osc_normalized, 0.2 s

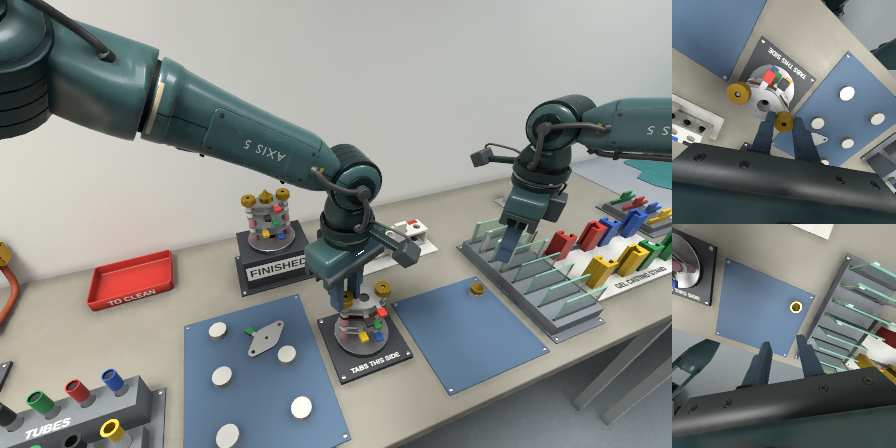R 511 -286 158, -1 1 -100, 82 -58 -1, 35. L 440 -17 121, 1 0 -100, -68 73 0, 25. Base. Head 0 37. Camera 116 0 506, 80 0 -60, -1 -100 0

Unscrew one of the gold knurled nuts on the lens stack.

[0.000, 0.000, 0.000, 0.000, 0.000, 0.000, 0.37, 0.000, -0.003, 0.000, -0.002, 0.002, 0.678, 0.62, 0.000, 0.000, 0.000, 0.000, 0.000]
